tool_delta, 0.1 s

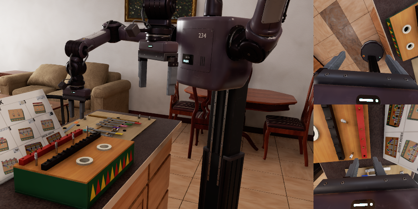R -330 360 1205, 0 100 1, -95 -1 32, 38. L 4 137 765, 0 100 0, -63 0 78, 110. Base. Camera 548, 1 24 97, 100 -5 0

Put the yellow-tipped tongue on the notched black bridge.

R447509510500500500500 L500500500500500500500 B500500500
